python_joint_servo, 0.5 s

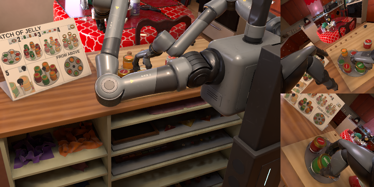R joints 113 21 -107 106 61 -57 109, 494 176 104, 1 -1 -100, 97 25 1, 54, tips 16 11 124, 27 81 125, 6 83 125, -14 42 56. L joints 16 76 20 121 89 -89 29, 500 340 317, -3 -18 -98, -98 18 0, 95, tips 17 9 123, 29 -102 125, 6 -103 125, -13 -41 67. Torso joints 654. Base. Camera -694 875 870, 73 -42 -54, -48 -88 4
right.servo_j([1.967, 0.368, -1.865, 1.857, 1.062, -1.003, 1.906])
right.gripper.move(0.054)
right.move_thumb(0.016, 0.011, 0.124)
right.move_index(0.027, 0.081, 0.125)
right.move_middle(0.006, 0.083, 0.125)
right.move_ring(-0.014, 0.042, 0.056)
left.servo_j([0.276, 1.334, 0.345, 2.118, 1.552, -1.550, 0.500])
left.gripper.move(0.095)
left.move_thumb(0.017, 0.009, 0.123)
left.move_index(0.029, -0.102, 0.125)
left.move_middle(0.006, -0.103, 0.125)
left.move_ring(-0.013, -0.041, 0.067)
torso.move(0.654)
base.move(0.000, 0.000, 0.000)

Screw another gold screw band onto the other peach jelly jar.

right.servo_j([1.993, 0.856, -1.990, 2.167, 0.974, -0.567, 1.324])
right.gripper.move(0.086)
right.move_thumb(0.017, -0.006, 0.124)
right.move_index(0.029, 0.100, 0.125)
right.move_middle(0.006, 0.102, 0.125)
right.move_ring(-0.013, 0.041, 0.063)
left.servo_j([0.272, 1.332, 0.349, 2.117, 1.551, -1.550, 0.497])
left.gripper.move(0.096)
left.move_index(0.029, -0.103, 0.125)
left.move_ring(-0.013, -0.040, 0.067)
